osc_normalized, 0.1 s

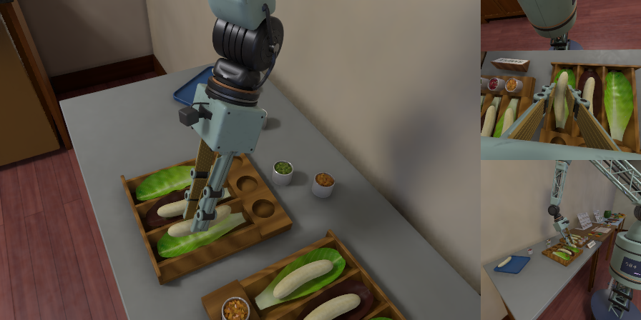R 142 -486 94, -22 39 -89, 97 -1 -24, 28. Base. Camera -254 -346 689, 60 -34 -73, -46 -89 4

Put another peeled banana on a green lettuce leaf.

[0.001, 0.000, -0.015, 0.000, 0.000, 0.000, 0.68, 0.000, 0.000, 0.000]
